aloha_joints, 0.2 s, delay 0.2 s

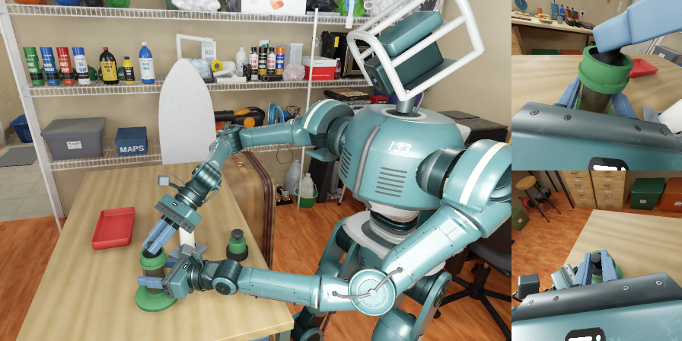R joints 66 55 -73 108 -145 52 54, 599 -214 154, 80 17 -58, 20 -98 0, 17. L joints 48 -11 -61 49 -138 7 -6, 607 -225 72, 62 -76 -20, -78 -63 0, 55. Torso joints 432. Base. Camera 745 405 628, -53 -74 -42, -82 57 2
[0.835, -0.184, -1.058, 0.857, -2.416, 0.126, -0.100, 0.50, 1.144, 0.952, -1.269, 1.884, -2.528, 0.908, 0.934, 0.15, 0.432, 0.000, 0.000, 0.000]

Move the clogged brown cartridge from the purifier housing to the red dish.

[0.847, -0.187, -1.106, 0.809, -2.372, 0.084, -0.100, 0.41, 1.228, 0.958, -1.225, 1.907, -2.411, 0.989, 0.872, 0.00, 0.432, 0.000, 0.000, 0.000]
